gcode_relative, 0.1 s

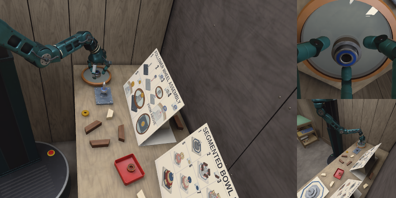R -83 515 38, 0 0 -100, -22 -98 0, 58, tips 0 -38 152, 33 19 152, -32 18 152. Base. Camera 868 11 876, -52 53 -67, 58 80 18

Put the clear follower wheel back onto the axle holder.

G91 G1 X0.0 Y0.0 Z0.0 A0.0 B0.0 C0.0 S50.7
